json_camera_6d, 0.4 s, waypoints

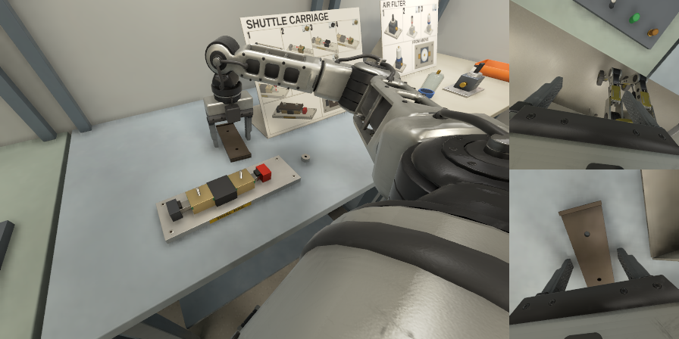R -63 -86 552, 0 71 71, 93 -25 25, 82. L -398 235 29, -1 71 70, 72 -48 50, 110. Base. Head -44 45. Camera 342, 0 -71 -71
{"right": {"position": [-0.063, -0.086, 0.552], "rotation": [-0.357, -0.660, 0.661, 0.934, -0.253, 0.251], "gripper": 0.082}, "left": {"position": [-0.398, 0.235, 0.029], "rotation": [-0.695, -0.512, 0.505, 0.719, -0.484, 0.499], "gripper": 0.110}, "base": [0.000, 0.000, 0.000], "head": [-0.768, 0.784]}

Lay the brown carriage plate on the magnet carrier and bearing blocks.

{"right": {"position": [-0.063, -0.086, 0.552], "rotation": [-0.356, -0.660, 0.661, 0.934, -0.253, 0.251], "gripper": 0.046}, "left": {"position": [-0.398, 0.234, 0.029], "rotation": [-0.695, -0.512, 0.505, 0.719, -0.484, 0.499], "gripper": 0.110}, "base": [0.000, 0.000, 0.000], "head": [-0.766, 0.783]}
